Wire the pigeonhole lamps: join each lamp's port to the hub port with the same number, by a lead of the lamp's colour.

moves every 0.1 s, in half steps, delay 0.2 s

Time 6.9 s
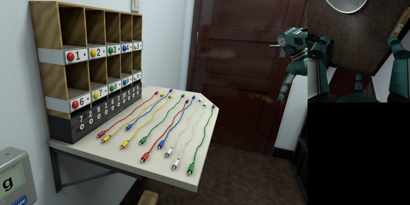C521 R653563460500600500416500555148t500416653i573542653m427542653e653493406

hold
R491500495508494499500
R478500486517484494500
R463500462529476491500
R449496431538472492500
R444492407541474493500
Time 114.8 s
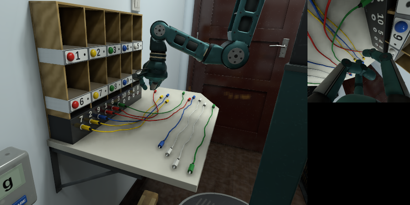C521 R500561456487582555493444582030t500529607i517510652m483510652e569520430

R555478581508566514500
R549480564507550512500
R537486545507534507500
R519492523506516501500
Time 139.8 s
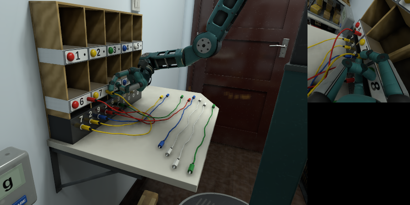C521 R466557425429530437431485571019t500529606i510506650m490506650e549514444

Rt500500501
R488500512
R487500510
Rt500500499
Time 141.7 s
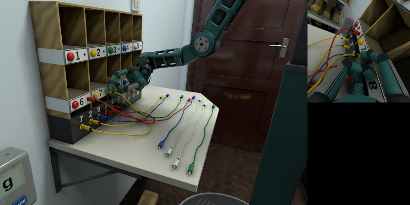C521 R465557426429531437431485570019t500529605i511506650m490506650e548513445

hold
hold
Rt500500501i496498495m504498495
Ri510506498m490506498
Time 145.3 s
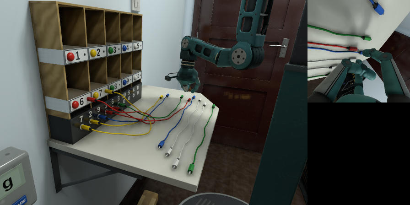C521 R547575495523584550536445575030t500530607i517510652m483510652e579520426

hold
hold
R500500500
hold
R502502499
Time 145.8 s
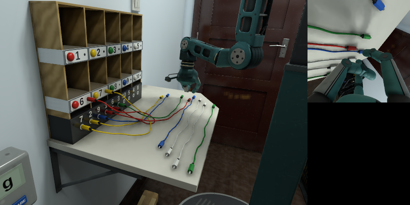C521 R547576496525583550537444574030t500530607i517510652m483510652e579520427

hold
hold
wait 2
R499510494498498501500
R497518488496496500500
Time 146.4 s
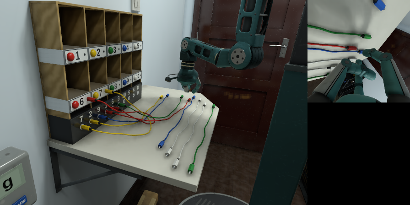C521 R547576496525583550537444574030t500530607i517510652m483510652e579520427

R498522485494494501500
R497522488495494503500
R499524491
R498524497498500501500
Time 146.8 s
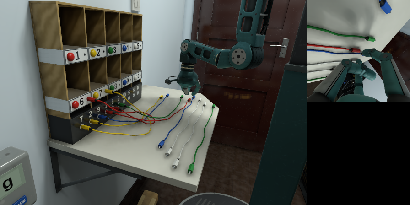C521 R547579494523585548535447577030t500530607i517510652m483510652e579520426

R492520502
R484510508
R478504511
R477500509
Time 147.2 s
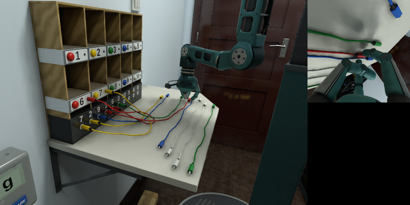C521 R546584493521586547535448578030t500530607i517510652m483510652e579520426

R490494504
R508490498
R512484497502500499500
R507478500505500497500
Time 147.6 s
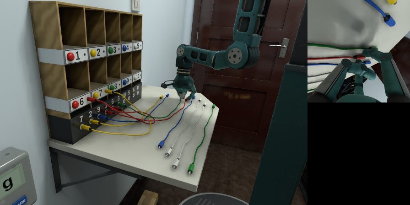C521 R542584494521586547535448578030t500530607i517510652m483510652e577520429

R503476505506500499500
R501476506506500499500
R502484503
hold
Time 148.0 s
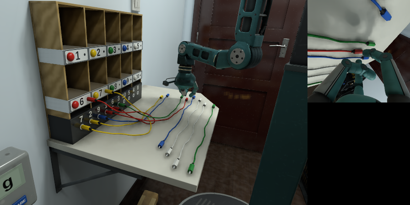C521 R544580494522584550534446577030t500530607i517510652m483510652e578520428

R500500500
hold
R499502498500496500500
R499510494496484500500
R498522489492474502500
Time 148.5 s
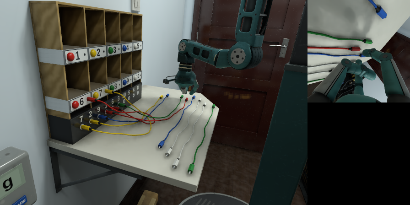C521 R544578495523583551534444576030t500530607i517510652m483510652e579520427

R499532491492480502500
R502534496497490502500
R500526500
R500516500
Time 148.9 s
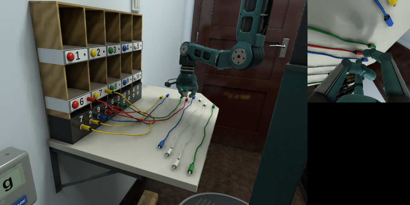C521 R544582493515585550524448582030t500530607i517510652m483510652e579520426

hold
Ri500500501
hold
Rm501499501
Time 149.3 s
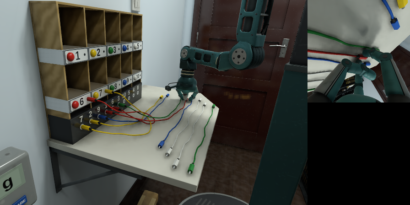C521 R544586493514585550523448582030t500530607i517510652m483510652e579520426

Ri501500502
R500502500
R500500500
Ri501500499m500500499
Ri501501498
Ri502501497
